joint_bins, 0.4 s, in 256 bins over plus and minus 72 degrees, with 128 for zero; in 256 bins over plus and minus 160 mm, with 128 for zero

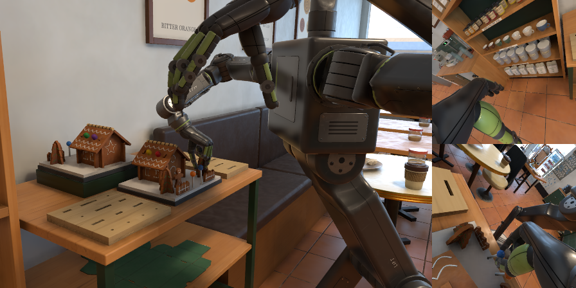R joints 94 70 -119 112 -69 89 44, 264 -331 889, 0 6 -100, -99 15 1, 6, tips 15 31 125, 15 60 126, 7 45 63, -10 42 57, -22 41 52. L joints 101 101 -58 127 98 -92 28, 306 399 1188, 0 0 -100, -100 0 0, 96, tips 15 12 123, 21 -106 124, 4 -106 125, -13 -107 122, -28 -104 102. Torso joints 451. Base. Camera 382 860 1236, -14 -97 -22, -99 13 2

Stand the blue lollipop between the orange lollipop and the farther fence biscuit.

128 128 128 127 128 128 128 0 128 128 128 128 128 128 128 128 128 128 128 128 128 128 128 128 128 128 128 128 128 128 255 128 128 128 128 128 128 128 128 128 128 128 128 128 128 128 128 128 128 128
